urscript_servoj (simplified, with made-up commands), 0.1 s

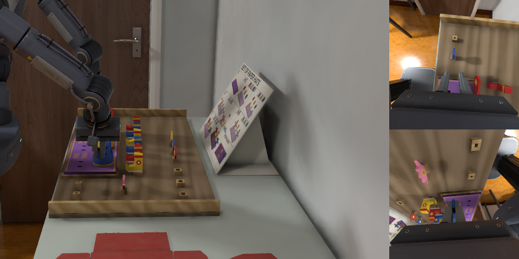R joints 34 29 20 101 0 55 74, 441 -249 105, 0 50 -87, -100 0 0, 6. L joints -44 34 -37 116 -31 49 125, 393 221 106, 0 41 -91, 100 0 0, 22. Torso joints 513. Base. Camera 515 -1694 631, 12 95 -30, 99 -11 4
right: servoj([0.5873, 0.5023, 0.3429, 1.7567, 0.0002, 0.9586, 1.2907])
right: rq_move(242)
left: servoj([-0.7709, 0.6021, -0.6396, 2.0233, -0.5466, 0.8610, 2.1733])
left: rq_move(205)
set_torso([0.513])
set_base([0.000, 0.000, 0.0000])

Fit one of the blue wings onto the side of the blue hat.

right: servoj([0.6836, 0.5958, 0.4116, 1.7057, 0.1488, 1.0069, 1.1580])
right: rq_move(255)
left: servoj([-0.8906, 0.8400, -0.7325, 2.0307, -0.6733, 0.8871, 2.3835])
set_base([0.000, 0.000, -0.0003])
